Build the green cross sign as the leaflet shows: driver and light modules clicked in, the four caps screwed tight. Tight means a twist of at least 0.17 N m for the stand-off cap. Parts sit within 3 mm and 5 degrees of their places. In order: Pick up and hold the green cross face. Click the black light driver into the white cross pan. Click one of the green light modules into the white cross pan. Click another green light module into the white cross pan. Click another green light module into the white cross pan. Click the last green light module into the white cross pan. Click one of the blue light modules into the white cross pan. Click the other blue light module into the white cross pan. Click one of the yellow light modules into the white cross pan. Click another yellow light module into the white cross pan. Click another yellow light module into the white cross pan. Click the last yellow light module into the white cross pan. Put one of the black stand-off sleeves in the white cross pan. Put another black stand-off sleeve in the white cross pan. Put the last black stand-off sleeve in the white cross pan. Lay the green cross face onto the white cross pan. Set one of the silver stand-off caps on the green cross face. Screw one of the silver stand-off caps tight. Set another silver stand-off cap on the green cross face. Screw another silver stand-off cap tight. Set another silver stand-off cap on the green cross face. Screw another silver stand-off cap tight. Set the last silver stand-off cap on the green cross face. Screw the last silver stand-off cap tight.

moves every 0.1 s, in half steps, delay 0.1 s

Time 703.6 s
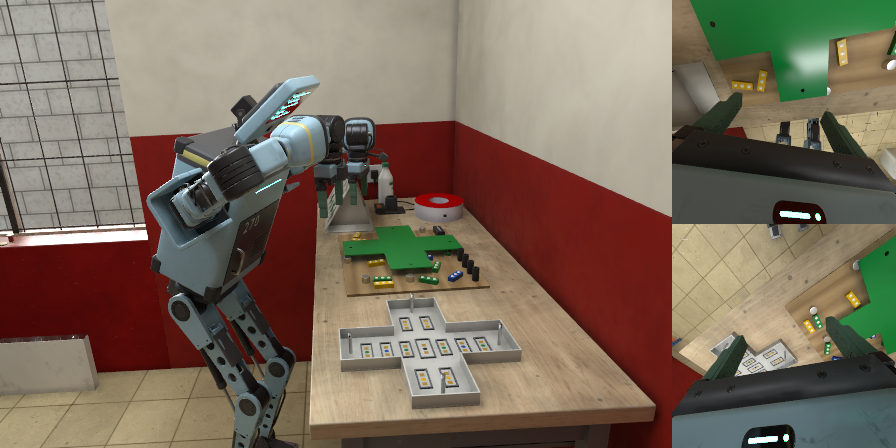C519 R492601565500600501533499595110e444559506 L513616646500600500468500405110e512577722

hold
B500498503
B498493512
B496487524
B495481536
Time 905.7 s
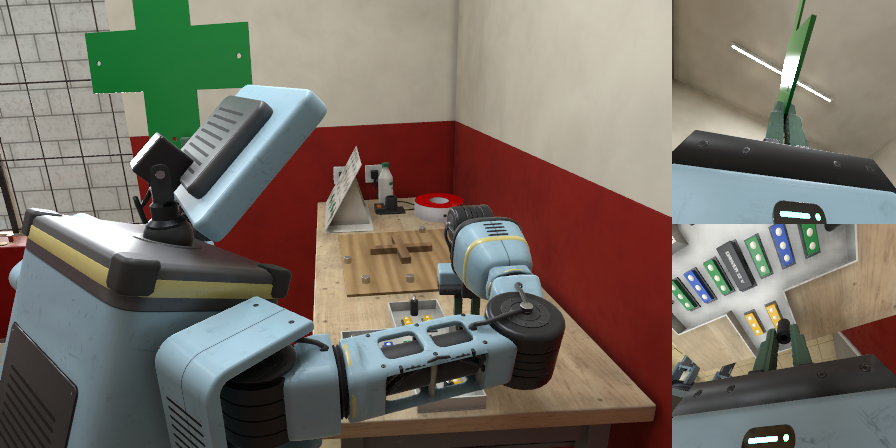C519 R554634468500600500600500491018e556593393 L415542525502400509479491403004e424662481

R402500544502502501500
R402498544502504501500
R403500545
R403500545500502500500
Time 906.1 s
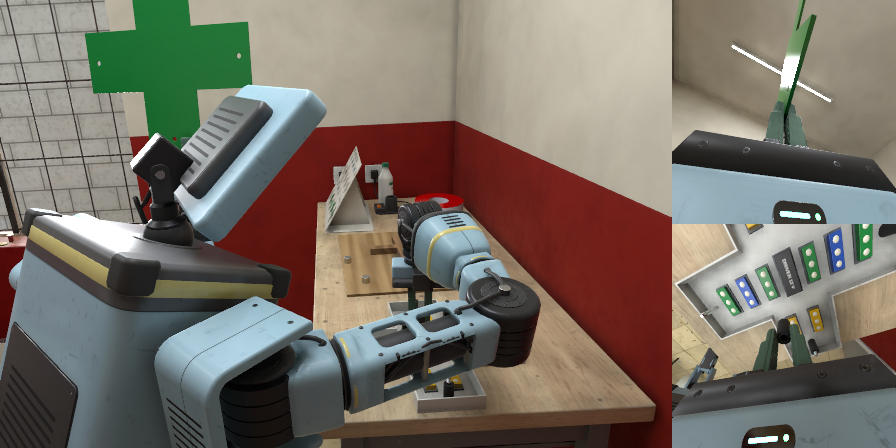C519 R532634477500600500599500489018e551592405 L415542525502400509479491403004e424662481

R403500545500502500500
R406502544500502500500
R418506538
R433510530502502501500
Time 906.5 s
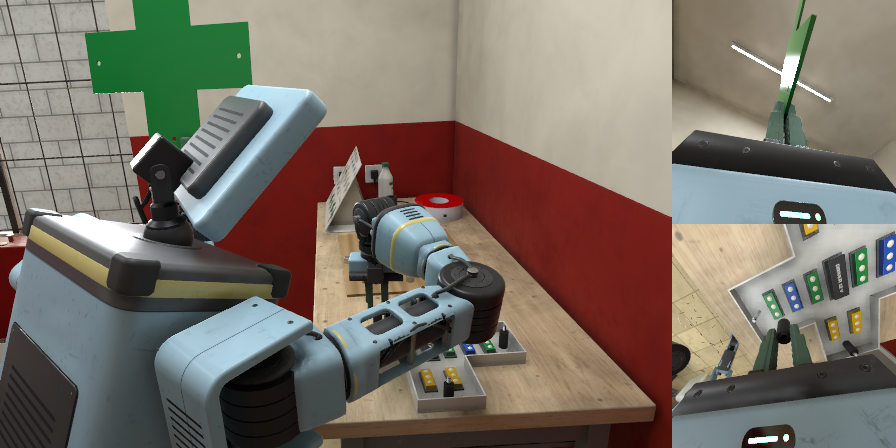C519 R511635487500600500599500488018e543592419 L415542525502400509479491403004e424662481

R455512521
R474512512
R489508504
R497504501
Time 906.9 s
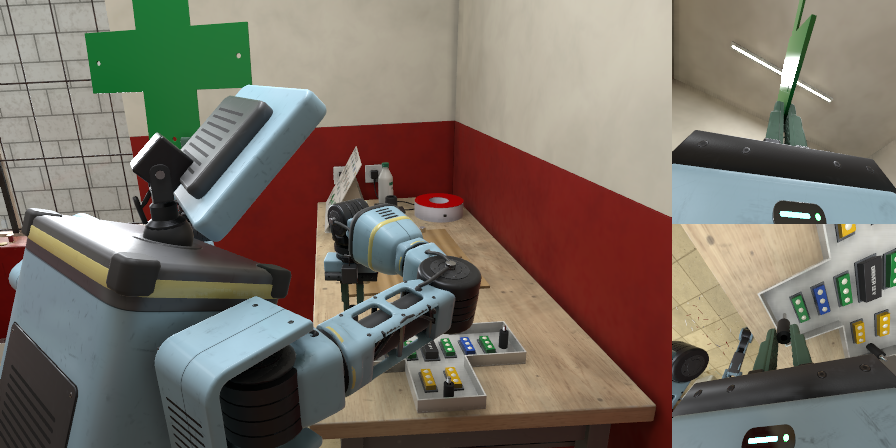C519 R502637491500600500599500487018e540593423 L415542525502400509479491403004e424662481

hold
hold
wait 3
R501500494
R501500489
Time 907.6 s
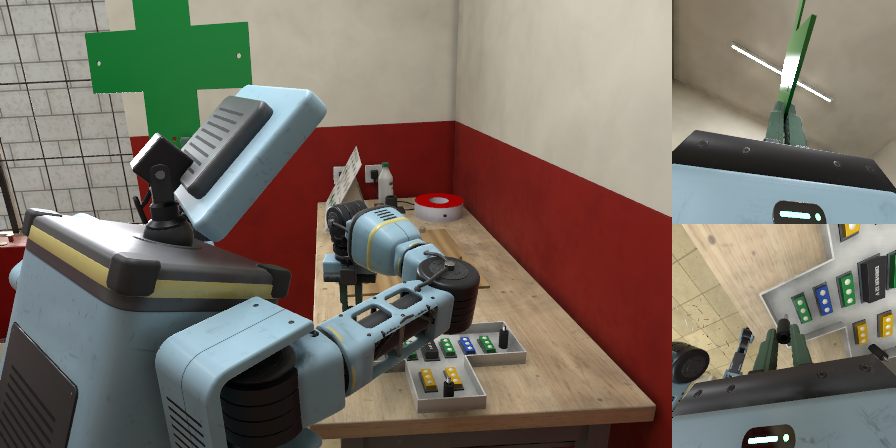C519 R502638490500600500599500487018e540593423 L415542525502400509479491403004e424662481

R500498487
R500498487
hold
R502500496
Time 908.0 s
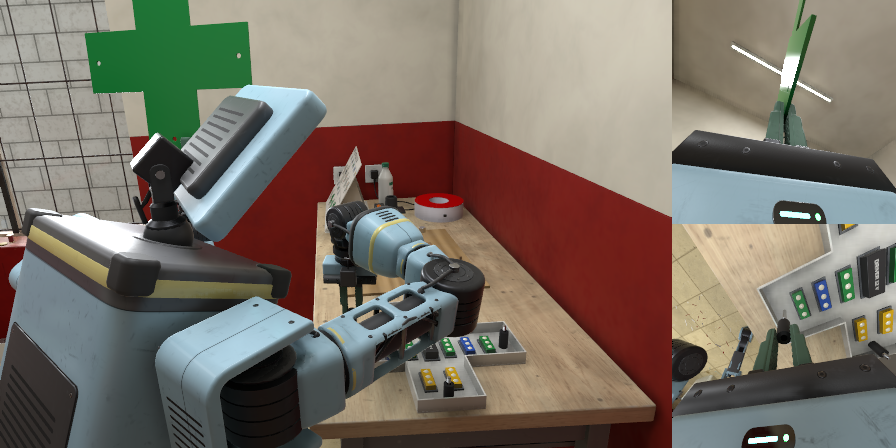C519 R502637488500600500599500487018e541593421 L415542525502400509479491403004e424662481

hold
hold
hold
R498514499
R498526499
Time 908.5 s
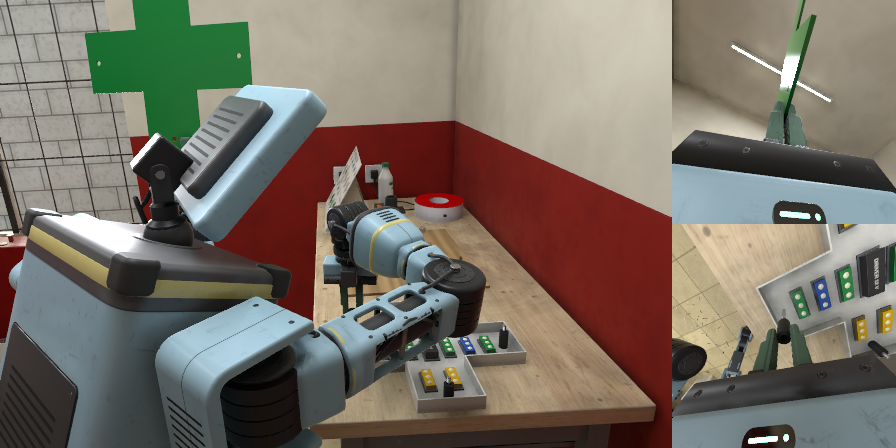C519 R502638488500600500599500487018e541594421 L415542525502400509479491403004e424662481

R499526497
R500516496
R501512494
R501512494
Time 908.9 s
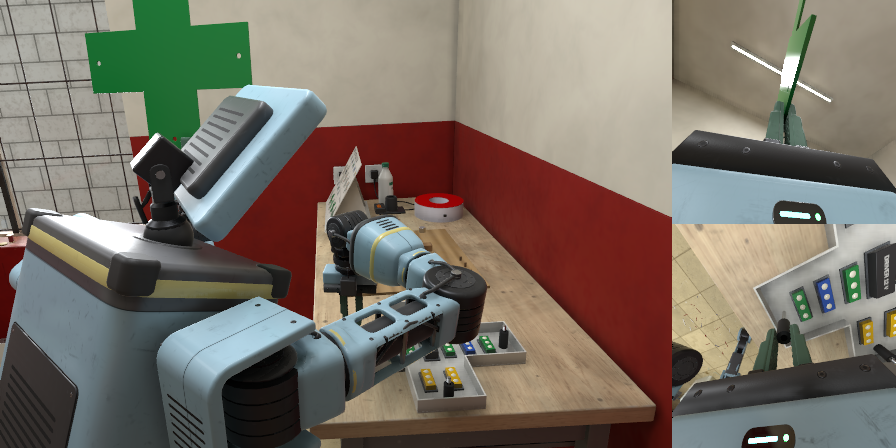C519 R502643487500600500599500487018e542596421 L415542525502400509479491403004e424662481

R501514498
R500516500
R499510502
hold
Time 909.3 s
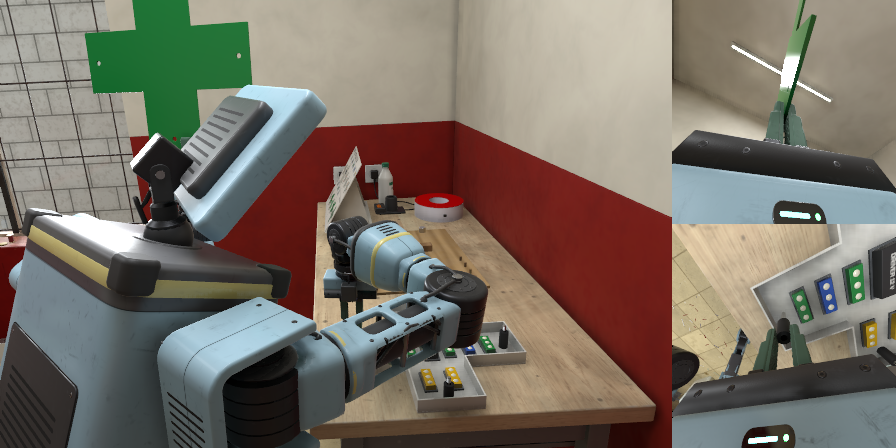C519 R502646487500600500599500487018e542598420 L415542525502400509479491403004e424662481

R500500500
hold
R500502500
R500516500
R500534500
R500546500
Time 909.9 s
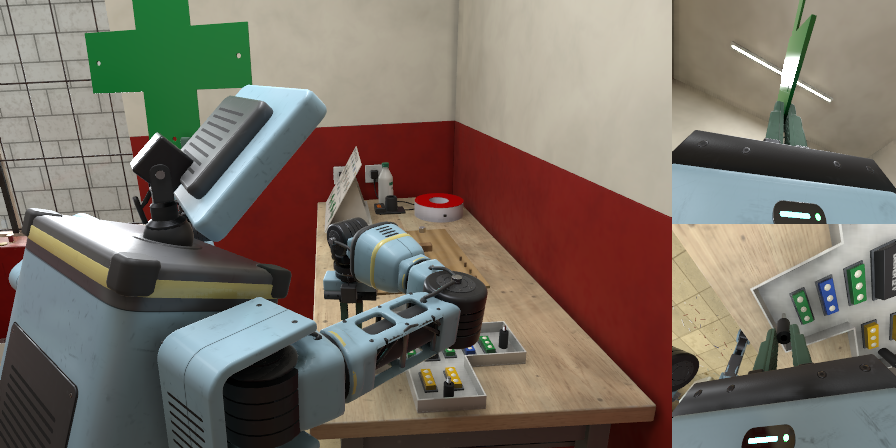C519 R502648487500600500599500487018e542600420 L415542525502400509479491403004e424662481

R500548500
R500538500
R499520497
R499508497
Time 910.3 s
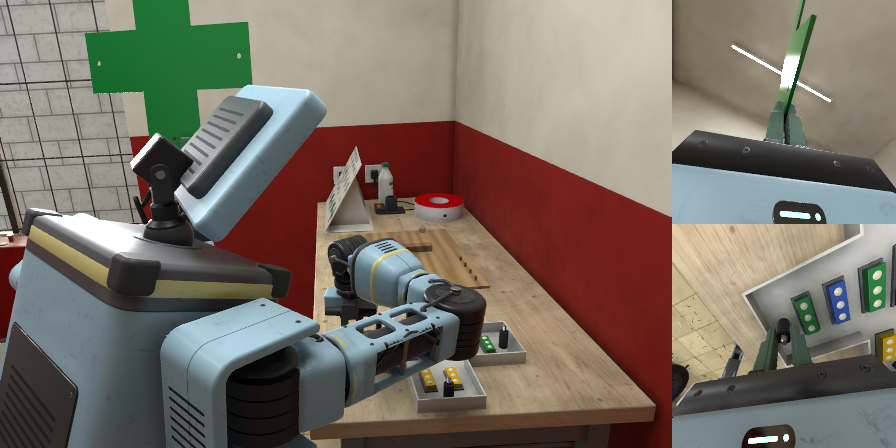C519 R502656487500600500599500487018e542604420 L415542525502400509479491403004e424662481

hold
hold
R501508498498500499510
R501508498498500499509
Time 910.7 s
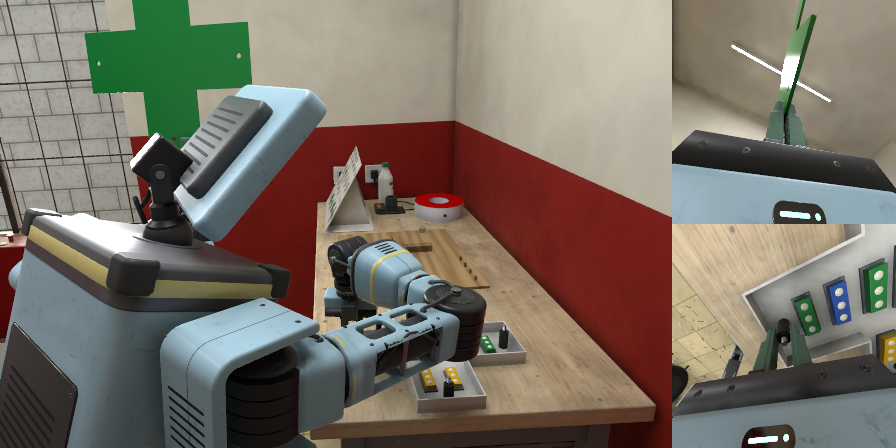C519 R503657487500600500599500487023e542604420 L415542525502400509479491403004e424662481

hold
hold
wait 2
R496484500
R496468498
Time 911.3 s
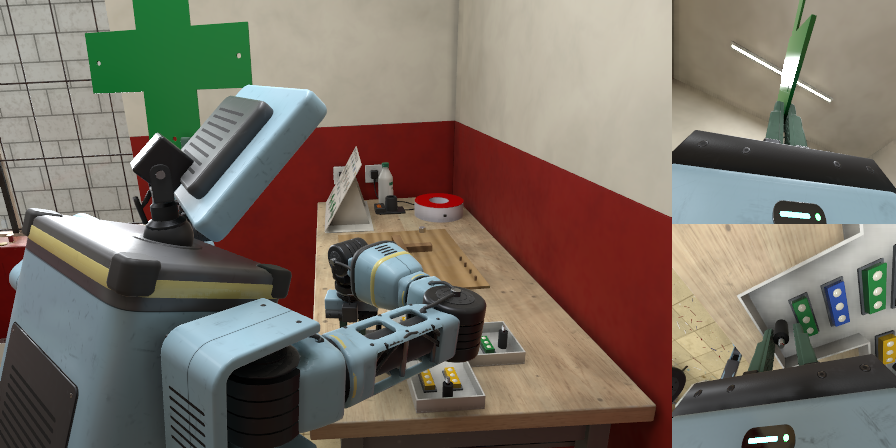C519 R503657487500600500599500487027e542604420 L415542525502400509479491403004e424662481

R502452492
R512448479
R522450464
R529454448
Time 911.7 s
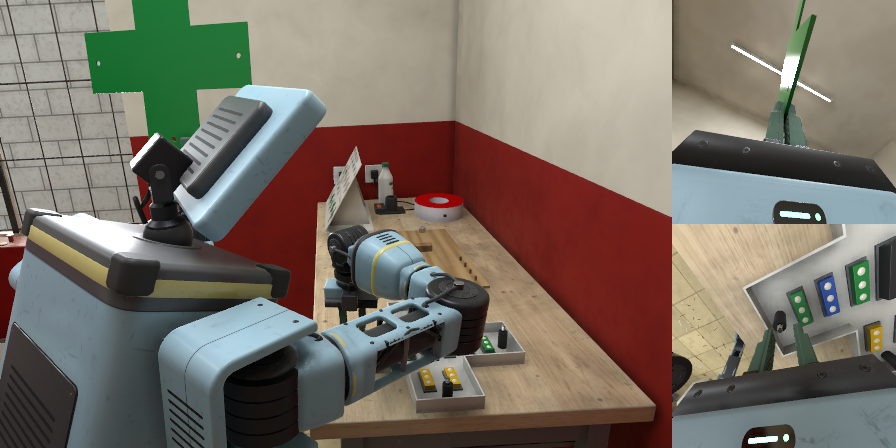C519 R504647484500600500599500487027e545598417 L415542525502400509479491403004e424662481

R540466430
R549478417500500500503
R553484408e543488405
R555486404
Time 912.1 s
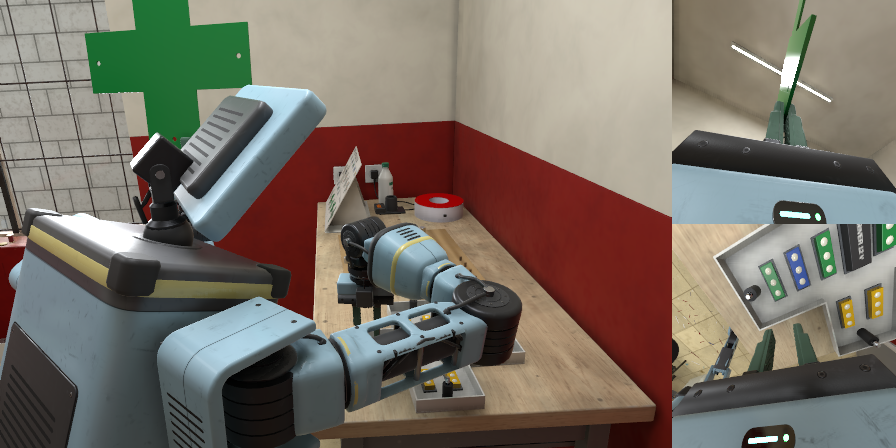C519 R513641468500600501599500487030e554596399 L415542525502400509479491403004e424662481

R555484404
R555480404
R555478404
R556476407
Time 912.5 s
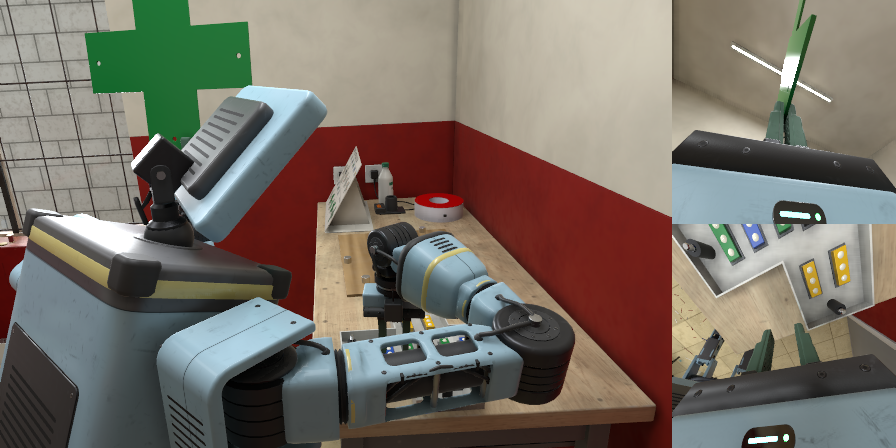C519 R525637448500600501599500487030e559595376 L415542525502400509479491403004e424662482

R556472410
R558470410e489484397
R560466411
R559464413498500499500
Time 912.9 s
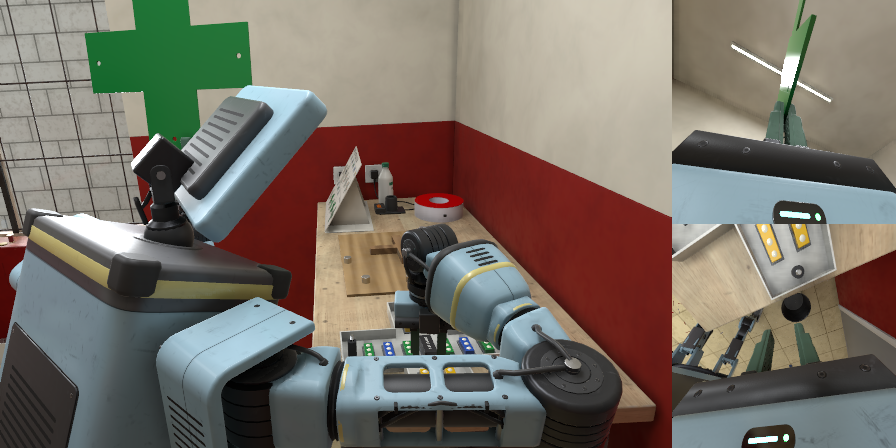C519 R538630428500600501599500487030e557592352 L415541525502400509479491403004e424662481

R555464413
R549462415
R539464423
R529468434
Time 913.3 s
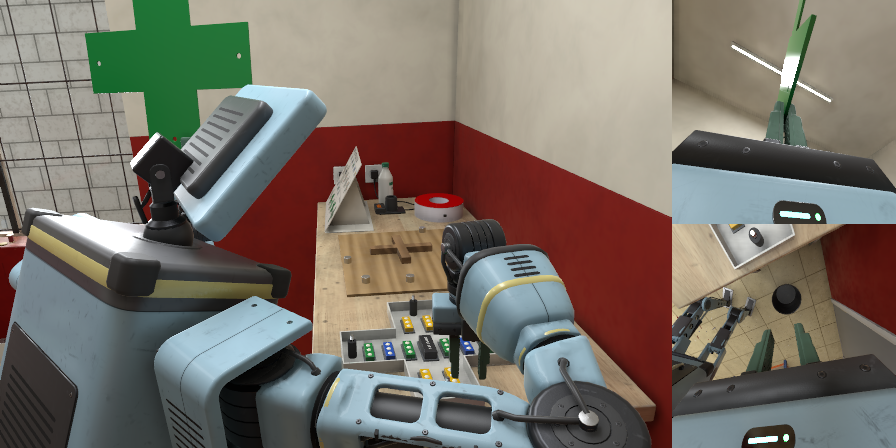C519 R549622410500600501599500487030e551591334 L415542525502400509479491403004e424662481

R517476450
R510484465
R504492482
R501496494
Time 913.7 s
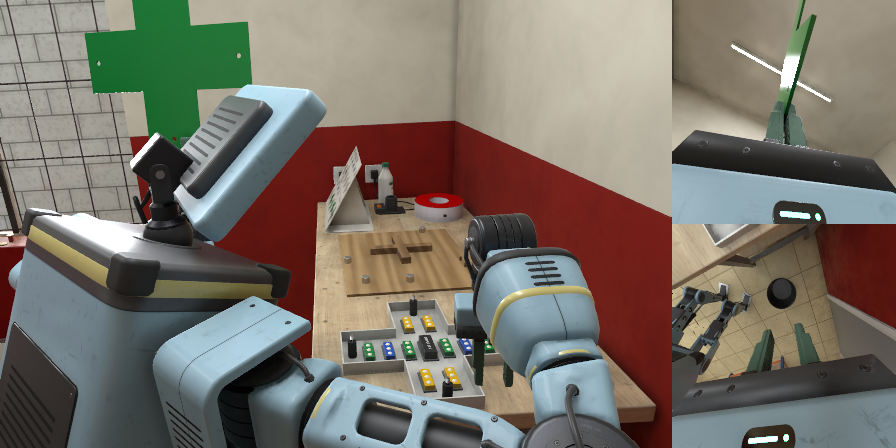C519 R553618400500600500599500487030e548591328 L415542525502400509479491403004e424662481

hold
hold
L509498500497504501500
L518500500495510502500
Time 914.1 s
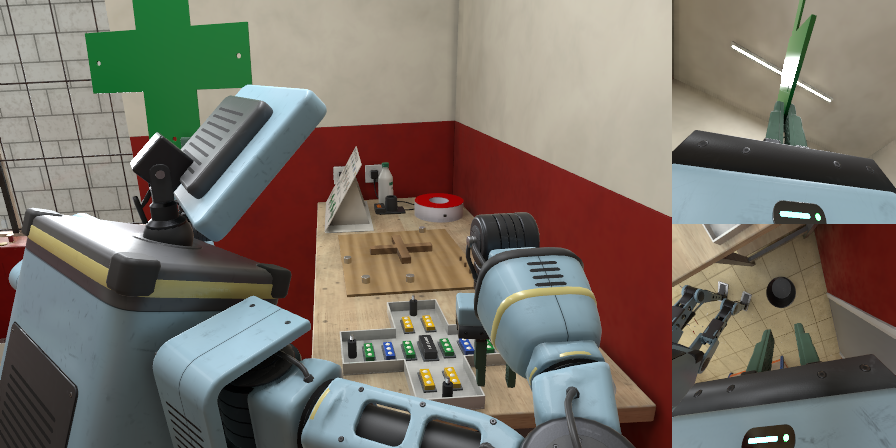C519 R553617400500600500599500487030e548591328 L415542525502400509478491403004e424662481

L529502499494516504500
L538502498493520505500
L548502501488524506500
L555504500488528507500
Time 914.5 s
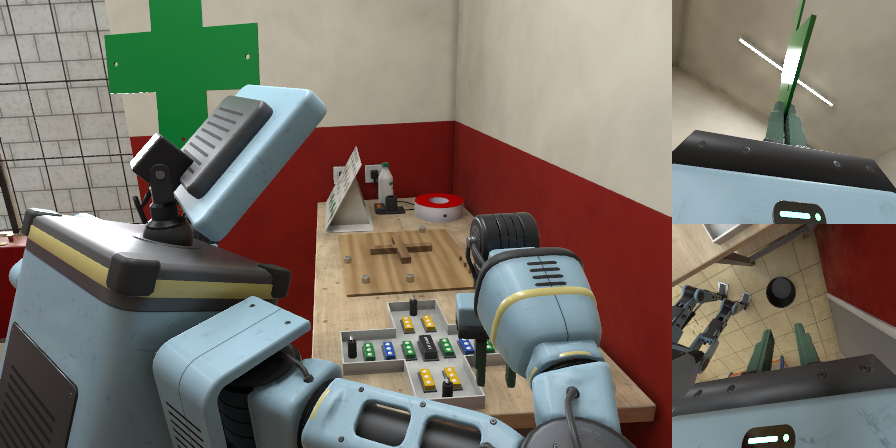C519 R553617400500600500599500487030e548591328 L422542525506401516466483407004e419665480

L561506498487532509500
L563506494488532512500
L563508493488530512500
L565512489488530512500
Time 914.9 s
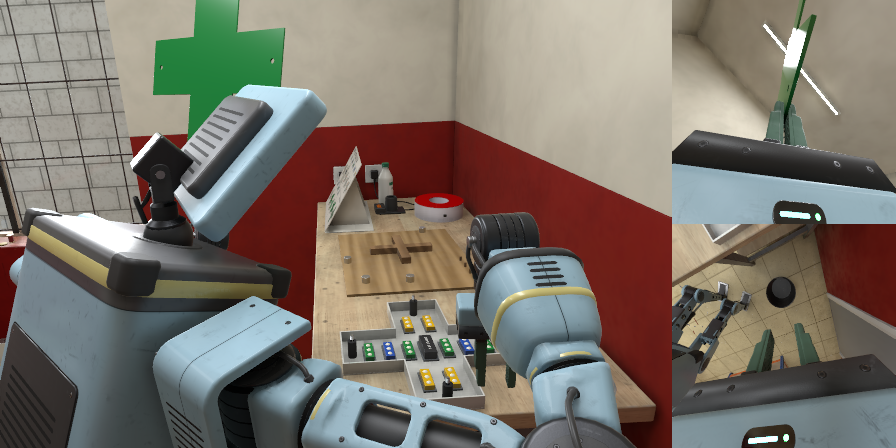C519 R553617400500600500599500487030e548591328 L435544525517405526447469421004e406668487

L568518484487530514500
L568520479489528515500
L569524475489528515500
L570526474489528515500
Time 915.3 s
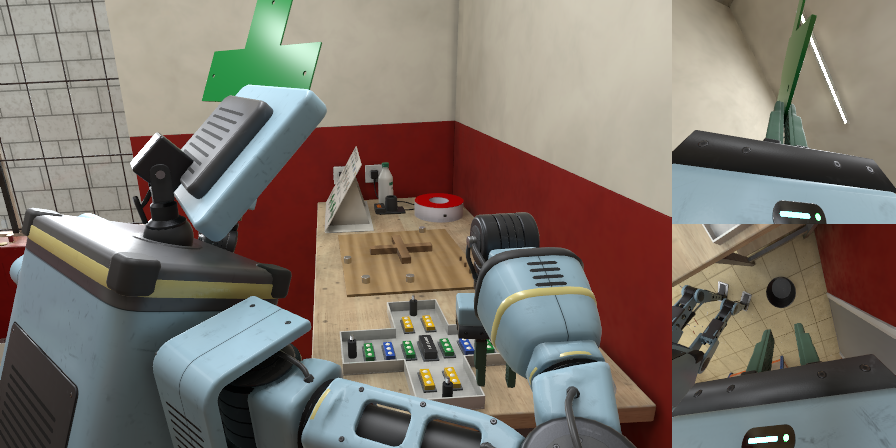C519 R553617400500600500599500487030e548591328 L450549521534411532436454439004e397666495

L569528471490528517500
L567530470491528518500
L566534469491526518500
L566538465491524518500
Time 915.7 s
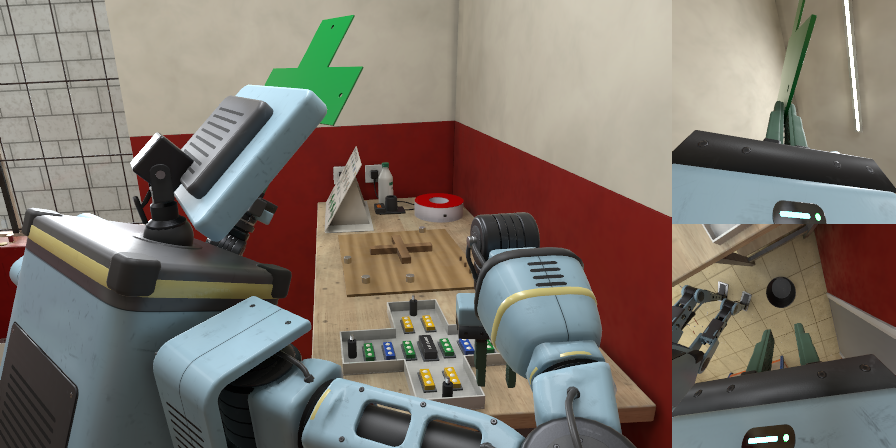C519 R553617400500600500599500487030e548591328 L466557516553422532433438459004e392663501

L564544459491524520500e495494511
L561550456492524521500e490494511
L556556453492524521500e489494510
L555562451494522522500e492496507
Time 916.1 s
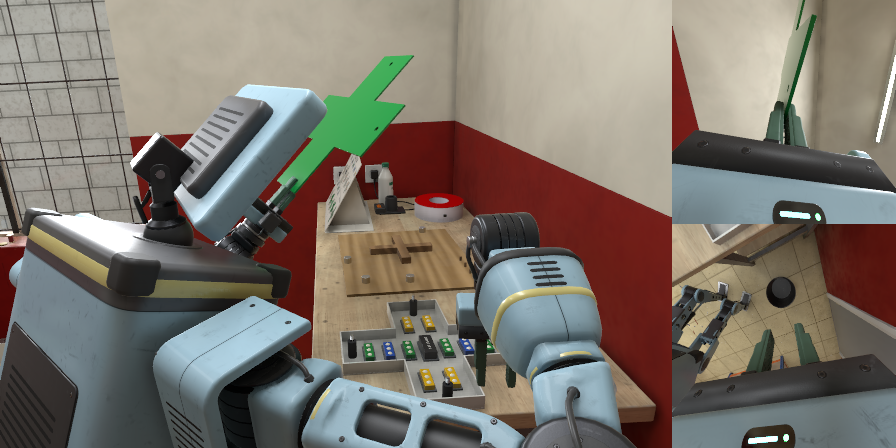C519 R553617400500600500599500487030e548591328 L480568507572436527440423477004e389660505

L554566448495520524500e494496508
L552568447495520524500e497494507
L546572451495520524500e496496505
L541578455495516524500e494500504
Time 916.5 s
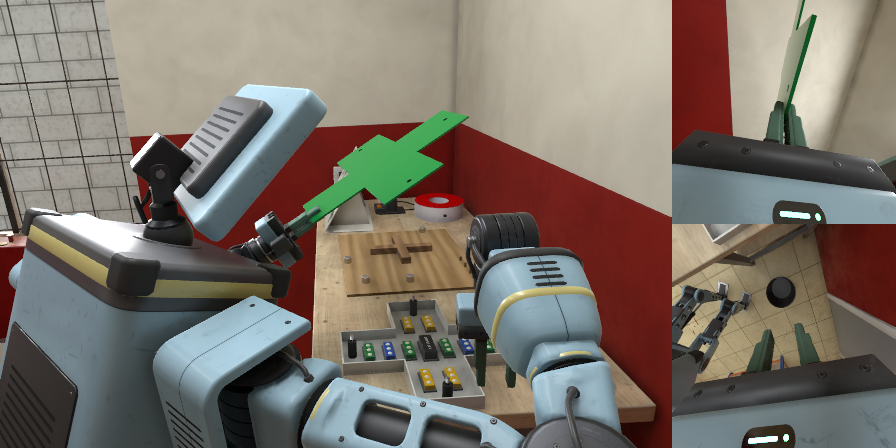C519 R553617400500600500599500487030e548591328 L492584496588455517456411491004e388657509

L534586461497512525500e490502502
L531592464497510525500e487504498
L525598470499508526500e483506494
L519602474500506524500e482510491
